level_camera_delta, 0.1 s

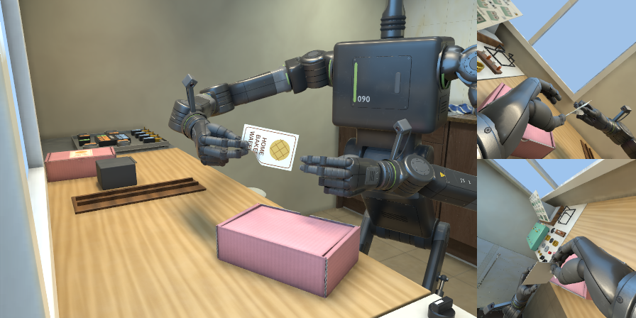R 6 167 772, 92 16 -34, -37 23 -90, 0, tips 16 45 121, 24 52 124, 6 54 123, -10 43 56, -22 42 51. L 137 198 738, -94 -5 35, 33 16 93, 30, tips 15 -25 124, 24 -70 126, 7 -70 125, -10 -40 66, -22 -39 60. Base. Camera 1223, -1 24 97, 100 3 0

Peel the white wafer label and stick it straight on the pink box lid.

R498494504504503486500t502511496i497490496m500496498r500500500l500500500 L503484514504482503501t500501500i500500500m500500500r500500500l500501500 B500500500
